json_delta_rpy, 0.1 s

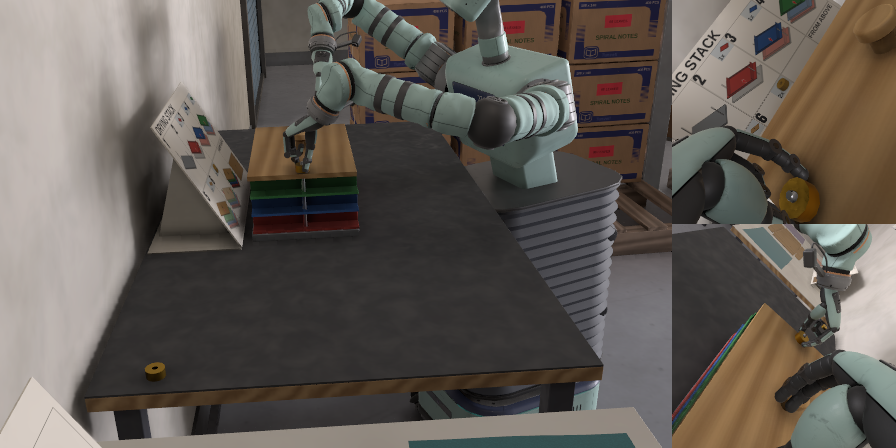R 497 -95 1046, 1 1 -100, 53 85 1, 45, tips 13 11 105, 17 68 105, 3 68 105. L 644 126 978, 0 0 -100, -77 64 0, 5, tips -2 -28 104, 28 -54 106, 6 -37 59. Base. Camera 1120 1454 1444, -35 -85 -39, -92 39 -3

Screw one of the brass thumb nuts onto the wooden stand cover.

{"right": {"grip": 0.56}, "left": {"grip": 0.17, "thumb": {"thumb_x": 4.3, "thumb_y": 3.1, "thumb_z": 0.1}, "index": {"index_x": -4.7, "index_y": -3.7, "index_z": 0.0}}}
